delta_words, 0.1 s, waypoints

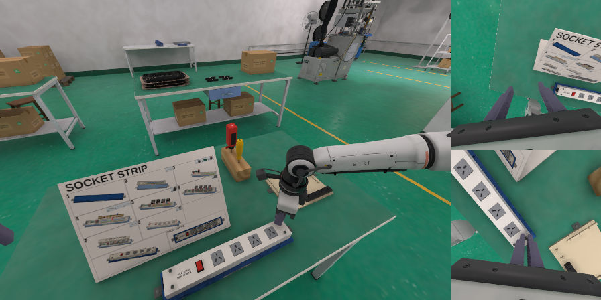R 178 521 296, 0 100 0, 37 0 93, 8. L -398 283 103, 0 100 0, 72 0 70, 67. Base. Camera 1391, 0 61 79, 100 0 0

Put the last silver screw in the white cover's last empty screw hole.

R right 1 down 8 tipaway 0 close 8 L right 0 cw 1
